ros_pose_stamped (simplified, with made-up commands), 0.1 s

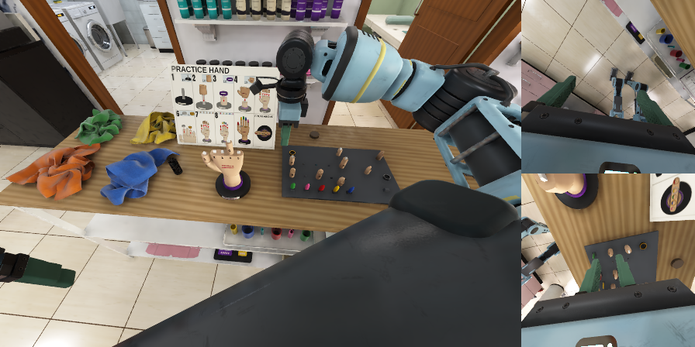R 518 -259 984, 0 0 -100, 88 -47 0, 28. L 327 263 1032, 0 0 -100, 0 -100 0, 110. Base. Head -24 51. Camera 180 -31 1312, 57 -26 -78, -41 -91 0
right_pose: {position: {x: 0.5183, y: -0.2586, z: 0.9839}, orientation: {x: -0.857, y: -0.516, z: 0.000, w: 0.001}}
right_gripper: {position: 0.0284}
left_pose: {position: {x: 0.3273, y: 0.2633, z: 1.0323}, orientation: {x: 1.000, y: 0.001, z: 0.000, w: 0.001}}
left_gripper: {position: 0.1100}
base: {forward: 0.0000, left: 0.0000, turn_left: 0.000}
head: {pan: -0.421, tilt: 0.891}

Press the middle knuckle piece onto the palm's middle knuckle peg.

right_pose: {position: {x: 0.5058, y: -0.3057, z: 0.9668}, orientation: {x: -0.857, y: -0.516, z: 0.001, w: 0.001}}
left_pose: {position: {x: 0.3273, y: 0.2634, z: 1.0324}, orientation: {x: 1.000, y: 0.001, z: 0.000, w: 0.000}}
